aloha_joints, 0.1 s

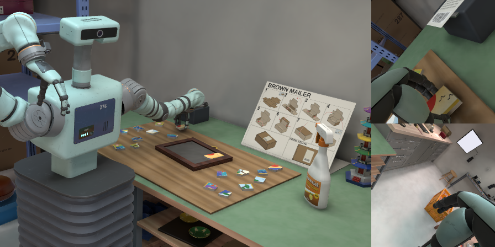R joints 33 134 0 98 155 -90 42, 362 -391 506, 0 0 -100, 100 0 0, 81, tips 13 -10 103, 18 89 104, 3 90 105. L joints -16 54 86 44 23 -111 115, -141 813 38, 0 0 -100, 99 -16 0, 35, tips 13 -14 104, 18 -62 106, 3 -63 105. Torso joints 286. Base. Camera 1323 -1141 874, -56 76 -32, 79 61 5
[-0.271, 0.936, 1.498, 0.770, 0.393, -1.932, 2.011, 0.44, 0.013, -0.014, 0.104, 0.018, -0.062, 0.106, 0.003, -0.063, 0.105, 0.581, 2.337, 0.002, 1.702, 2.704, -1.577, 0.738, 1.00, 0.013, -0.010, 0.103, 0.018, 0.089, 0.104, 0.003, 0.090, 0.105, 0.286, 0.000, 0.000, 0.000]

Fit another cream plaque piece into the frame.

[-0.307, 0.845, 1.465, 0.971, 0.488, -1.977, 1.927, 0.26, 0.013, -0.026, 0.102, 0.018, -0.055, 0.104, 0.003, -0.057, 0.104, 0.581, 2.340, 0.005, 1.696, 2.710, -1.581, 0.737, 1.00, 0.013, -0.010, 0.103, 0.018, 0.089, 0.104, 0.003, 0.090, 0.105, 0.284, 0.000, 0.000, 0.000]
